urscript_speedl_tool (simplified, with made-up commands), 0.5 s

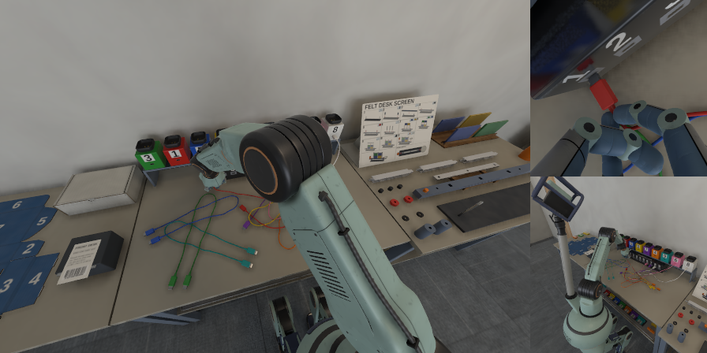R -219 597 487, -17 91 38, 56 40 -72, 13, tips 0 28 102, 0 3 140, -13 -2 145. Base. Camera 644, 0 75 66, 100 0 0

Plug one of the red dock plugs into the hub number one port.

speedl(in_tool([0.008, -0.019, 0.007, 0.00, 0.00, 0.00]), a=5)
rq_move(217)
set_thumb([0.000, 0.000, 0.000])
set_index([0.000, 0.000, 0.000])
set_middle([0.000, 0.000, 0.000])
set_base([0.000, 0.000, 0.000])
